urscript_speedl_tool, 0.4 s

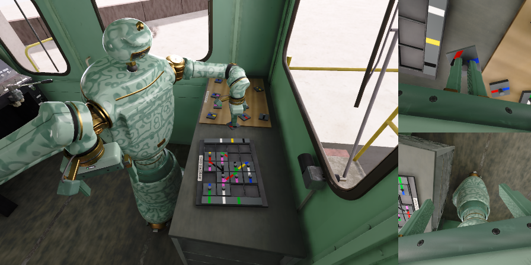R -247 412 250, 0 100 1, -96 0 -28, 110. L 136 584 671, -1 100 0, 0 0 100, 11. Base. Camera 662, -3 69 72, 100 5 0

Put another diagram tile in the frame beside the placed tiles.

speedl(in_tool([0.000, 0.000, 0.000, 0.00, 0.00, 0.00]), a=5) # right
rq_move(0) # right
speedl(in_tool([0.018, -0.247, 0.005, 0.00, 0.01, 0.75]), a=5) # left
rq_move(255) # left
set_base([0.000, 0.000, 0.000])
